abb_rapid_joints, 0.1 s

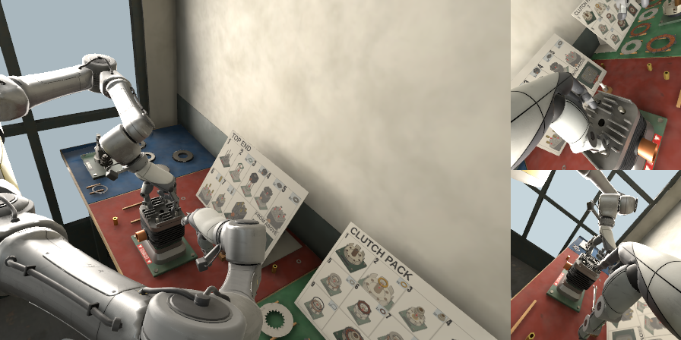R joints 81 89 -111 120 -13 37 72, 450 -214 1096, 0 34 -94, 0 94 34, 74, tips 9 -10 133, 16 112 134, 7 47 81, -11 43 71. L joints 77 47 -77 128 -132 68 -111, 459 9 1030, 1 -1 -100, -81 59 -1, 34, tips 13 -16 134, 16 -86 135, 7 -47 78, -11 -44 68. Torso joints 820. Base. Camera 155 -748 1757, 53 62 -58, 80 -59 11
T_ROB_R: MoveAbsJ [81.2,89.3,-110.7,119.8,-13.1,36.6,71.7], vmax, fine, tool0;
T_ROB_R: g_MoveTo 73.6;
T_ROB_R: Set_thumb [8.7,-10.4,132.9];
T_ROB_R: Set_index [16.5,111.6,134.5];
T_ROB_R: Set_middle [6.9,47.2,80.5];
T_ROB_R: Set_ring [-10.6,43.2,71.0];
T_ROB_L: MoveAbsJ [77.0,46.7,-76.9,127.7,-131.9,68.0,-111.5], vmax, fine, tool0;
T_ROB_L: g_MoveTo 34.0;
T_ROB_L: Set_thumb [12.9,-16.0,134.0];
T_ROB_L: Set_index [16.2,-85.6,135.5];
T_ROB_L: Set_middle [6.6,-46.7,77.7];
T_ROB_L: Set_ring [-10.5,-44.4,68.1];
Set_torso [820.1];
Set_base [0.0,0.0,0.0];

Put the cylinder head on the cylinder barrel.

T_ROB_R: g_MoveTo 73.2;
T_ROB_R: Set_thumb [9.1,-10.6,133.3];
T_ROB_R: Set_index [16.5,111.8,134.5];
T_ROB_R: Set_middle [6.2,47.1,80.7];
T_ROB_R: Set_ring [-10.6,43.3,70.8];
T_ROB_L: MoveAbsJ [78.3,47.3,-76.1,128.0,-129.9,68.3,-111.8], vmax, fine, tool0;
T_ROB_L: g_MoveTo 33.8;
T_ROB_L: Set_thumb [12.8,-16.4,134.1];
T_ROB_L: Set_index [16.0,-85.2,135.5];
T_ROB_L: Set_middle [6.6,-47.0,79.5];
T_ROB_L: Set_ring [-10.5,-44.0,70.6];
Set_base [0.1,0.0,0.0];
